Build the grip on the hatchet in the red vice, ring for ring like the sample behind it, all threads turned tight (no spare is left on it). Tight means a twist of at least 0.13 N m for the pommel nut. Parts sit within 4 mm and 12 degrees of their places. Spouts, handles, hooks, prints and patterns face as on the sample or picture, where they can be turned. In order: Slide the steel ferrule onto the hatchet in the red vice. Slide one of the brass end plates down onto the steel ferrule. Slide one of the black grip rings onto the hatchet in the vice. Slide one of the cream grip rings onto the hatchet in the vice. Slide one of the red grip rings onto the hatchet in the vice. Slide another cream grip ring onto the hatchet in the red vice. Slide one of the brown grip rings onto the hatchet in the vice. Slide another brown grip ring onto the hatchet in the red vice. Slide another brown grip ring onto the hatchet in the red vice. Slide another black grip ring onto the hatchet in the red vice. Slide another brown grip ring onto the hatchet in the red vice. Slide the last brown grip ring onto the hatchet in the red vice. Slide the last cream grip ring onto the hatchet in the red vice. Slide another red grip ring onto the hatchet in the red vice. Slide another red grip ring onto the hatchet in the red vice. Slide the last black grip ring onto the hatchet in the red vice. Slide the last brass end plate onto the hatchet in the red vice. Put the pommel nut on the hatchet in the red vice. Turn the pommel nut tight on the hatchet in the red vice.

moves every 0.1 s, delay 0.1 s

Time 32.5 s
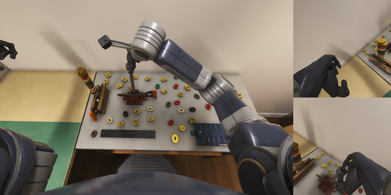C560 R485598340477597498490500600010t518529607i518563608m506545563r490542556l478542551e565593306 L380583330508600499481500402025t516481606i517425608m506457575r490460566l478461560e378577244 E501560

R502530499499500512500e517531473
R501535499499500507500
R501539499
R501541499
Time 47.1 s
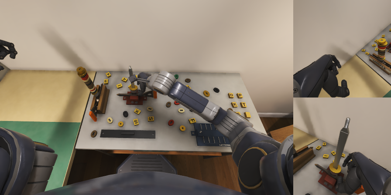C560 R494635339462593497491500600021t516521607i517570608m506545563r490543556l478542551e583613281 L380583330508600499481500402025t516481606i517425608m506457575r490460566l478461560e378577244 E501560

R517504458501496496500t500496500i499506500m500500506r500499505l500499504e514509471
R506508451501496495500m500500506r500500503l500499503e507512471
R498510452500496495500m500500506r500500502e501509479
R481512463500495495500r500500502l501500502
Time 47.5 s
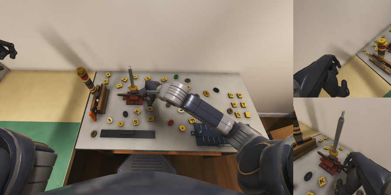C560 R502636324468595496485499599032t516515608i516579609m506544570r490541561l478540555e590616269 L380583330508600499481500402025t516481606i517425608m506457575r490460566l478461560e378577244 E501560

R465513477501495494500r500500502l501500502
R456514490501495494500r500500502
R454515500501496495500r500500502l500500502e461500530
R460522504501496496500r500500502
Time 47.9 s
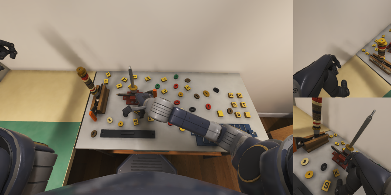C560 R489642313477597495478500597031t516515608i516579609m506544574r490541563l479539557e579620272 L380583330508600499481500402025t516481606i517425608m506457575r490460566l478461560e378577244 E501560

R469528504502496497500r500500502l500500502
R483525501501497498500
R495517500501499499500
R500509500
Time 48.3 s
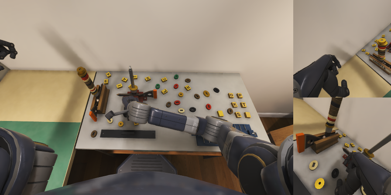C560 R476653314483598495472500596032t516515608i516579609m506544574r490541566l478539559e569619279 L380583330508600499481500402025t516481606i517425608m506457575r490460566l478461560e378577244 E501560

R501504500
hold
hold
hold
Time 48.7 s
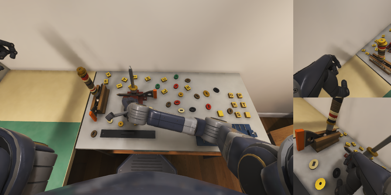C560 R475656315483598495472500596032t516515608i516579609m506544574r490541566l478539560e569620279 L380583330508600499481500402025t516481606i517425608m506457575r490460566l478461560e378577244 E501560

R499504499500499500500
R497510498
R497515498e497501500
R497517498e498501500
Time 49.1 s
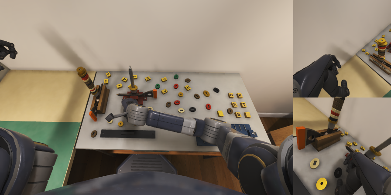C560 R474659314483598495471500596032t516515608i516579609m506544574r490541566l478539560e568620278 L380583330508600499481500402025t516481606i517425608m506457575r490460566l478461560e378577244 E501560

R498514499
R500510499
R501505499
hold
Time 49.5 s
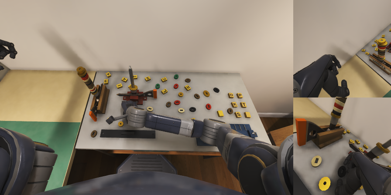C560 R473664314483598495471500596031t516515607i516579609m506544574r490541566l478539560e568621278 L380582330508600499481500402025t516481606i517425608m506457575r490460566l478461560e378577244 E501560

hold
hold
Rt501505499i501495499
hold
hold
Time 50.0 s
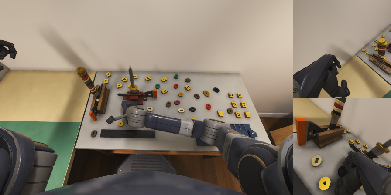C560 R473664314483598495471500596028t516517607i516576608m506544574r490541566l478539560e568621278 L380582330508600499481500402025t516481606i517425608m506457575r490460566l478461560e378577244 E501560

Rt500505500i500495500
Ri500495500
Ri500495500
Ri501495500
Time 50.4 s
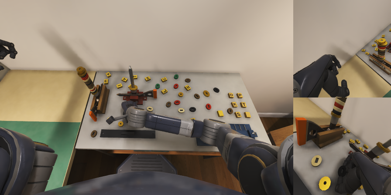C560 R473664314483598495471500596021t517521606i517571608m506544574r490541566l478539560e568621278 L380582330508600499481500402025t516481606i517425608m506457575r490460566l478461560e378577244 E501560

Rt499500500i500498500
Rt500504499i501495498m500500498r500500498l501500498
Rt500508498i501492496m500500497r500500497
R501498499t500509498m500500497l501500497
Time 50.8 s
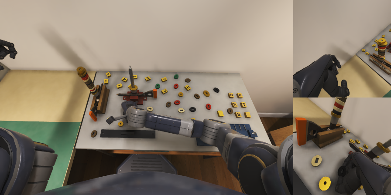C560 R473664314483598495471500596019t517522606i517569607m506544573r490541565l479539559e568621278 L380582330508600499481500402025t516481606i517425608m506457575r490460566l478461560e378577244 E501560

R501492500t501510497i502490496m500500497r500500497
R500481501500498500500t501509497i502491497m500500497r500500497l501500497
R498469501500495500500t501505499i501494499m500500497
R493462507500492500500t500504499i500494499m500500497r500500497l500501498e496484525
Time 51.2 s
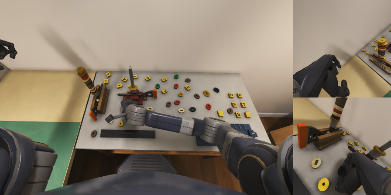C560 R473659315484598494469500595018t517523606i518569608m506544569r490541561l479539555e568620279 L380582330508600499481500402025t516481606i517425608m506457575r490460566l478461560e378577244 E501560

R485458515500491500500m500500497l500500498e489476535
R479456521500490500500i501494498m500500497r500501497l500500498e482472537
R476457522500490500500m500500497l500501498e479470535
R478456522500489501500e481469531
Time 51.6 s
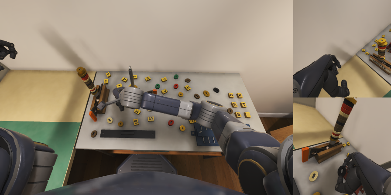C560 R466640322485599492456500590018t517523607i517569608m506544565r490541558l479539553e563611292 L380583330508600499481500402025t516481606i517425608m506457575r490460566l478461560e378577244 E501560

R483455522500487501500m500501498r500501498e486468527
R490455519500484501500
R498459516500482501500l500501499
R505463512500481500500
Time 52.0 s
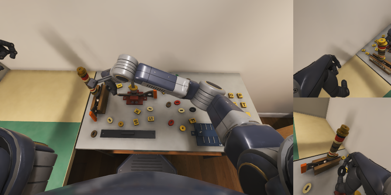C560 R459621331487598489438500578019t517523607i517569608m506545563r490542556l478541552e557597304 L380583330508600499481500402025t516481606i517425608m506457575r490460566l478461560e378577244 E501560

R510466509500481500500
R513469507500482501500
R515472506500482501500
R516473505500481500500
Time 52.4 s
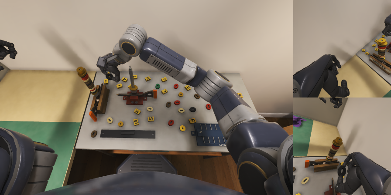C560 R463607335490598486418500558019t517523607i517569608m506545563r490542556l478541551e559589309 L380583330508600499481500402025t516481606i517425608m506457575r490460566l478461560e378577244 E501560

R517474505500481500500
R519476505500481500500e505483506
R521479505500481500500
R525483507500482500500
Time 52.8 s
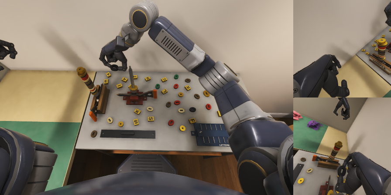C560 R471596338495598484405500532019t517523607i517569608m506545563r490542556l478542551e562582311 L380583330508600499481500402025t516481606i517425608m506457575r490460566l478461560e378577244 E501560

R530489508500482500500
R529495507500485500500
R522500506500490500500
R514501504500494500500
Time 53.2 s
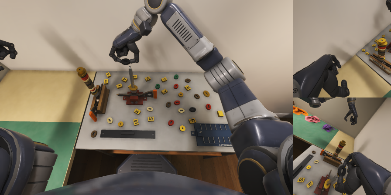C560 R483592341498598483400500508019t517523607i517569608m506545563r490542556l478542551e565579312 L380583330508600499481500402025t516481606i517425608m506457575r490460566l478461560e378577244 E501560

R507501501500497500500
R504500499
hold
hold
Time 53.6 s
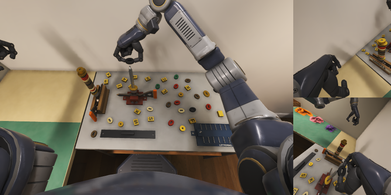C560 R486593342499598482400500504019t517523607i517569608m506545563r490542556l478541551e566579312 L380583330508600499481500402025t516481606i517425608m506457575r490460566l478461560e378577244 E501560

hold
R500501496
R500503493
R500504493
R501504495
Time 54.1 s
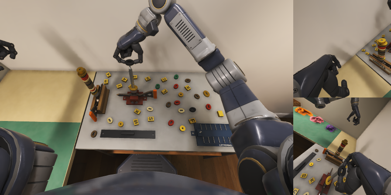C560 R485594340499598483400500504019t517523607i517569608m506545563r490542556l478542551e566580311 L380583330508600499481500402025t516481606i517425608m506457575r490460566l478461560e378577244 E501560

R501504496
R501504498500501500500
R501506499
R501508498
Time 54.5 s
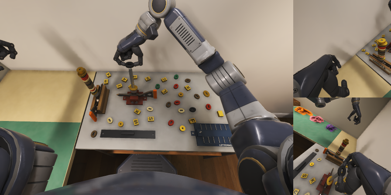C560 R485596340499598482400500505019t517523607i517569608m506545563r490542556l478541551e567582311 L380583330508600499481500402025t516481606i517425608m506457575r490460566l478461560e378577244 E501560

R501510498
R501510499e502503499
R501511499497500500500
R501513499494500500500
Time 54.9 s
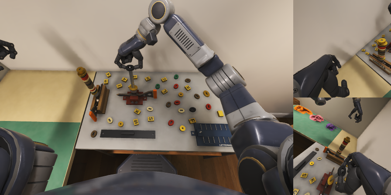C560 R485600339499598482400500505019t517523607i517569608m506545563r490542556l478542551e568584310 L380583330508600499481500402025t516481606i517425608m506457575r490460566l478461560e378577244 E501560

R501518500489500501500
R501524500486500501500
R501531500488500500500
R501536499493500500500
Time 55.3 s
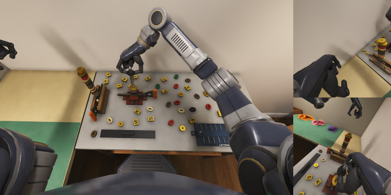C560 R485609339498594465400500505019t517523607i517569608m506545563r490542556l478542551e565587309 L380582330508600499481500402025t516481606i517425608m506457575r490460566l478461560e378577244 E501560

R501539499497500500500i501493497r499501500
R501540499i501494498e499513493
R501536499e500510494
R502529499
